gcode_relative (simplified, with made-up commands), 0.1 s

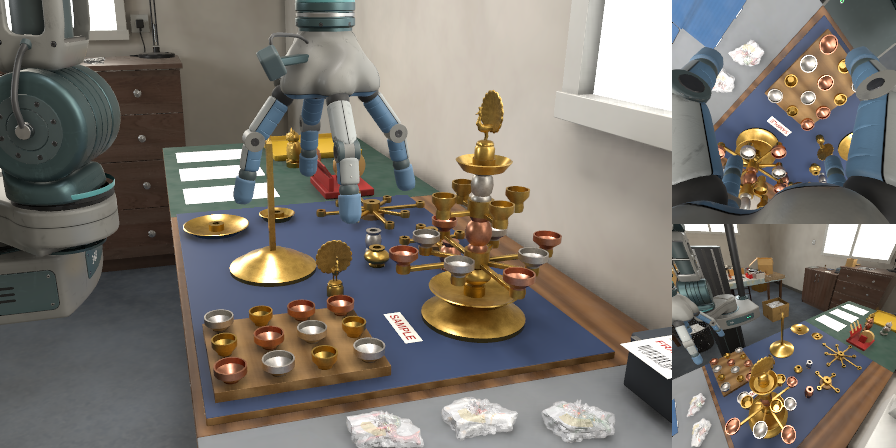R 442 -216 270, 0 0 -100, 0 100 0, 160, tips 0 -89 158, 90 0 158, 0 90 158, -90 0 158. Base. Camera 270 -873 460, 25 91 -33, 96 -27 0

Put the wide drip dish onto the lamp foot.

G91 G1 X-10.3 Y20.5 Z-4.0 A-0.1 B-0.1 C-0.3 S148.8
M100 (thumb) 0.0 -3.0 -4.7
M100 (index) 8.7 0.0 -5.7
M100 (middle) 0.0 8.7 -5.7
M100 (ring) -8.7 0.0 -5.7
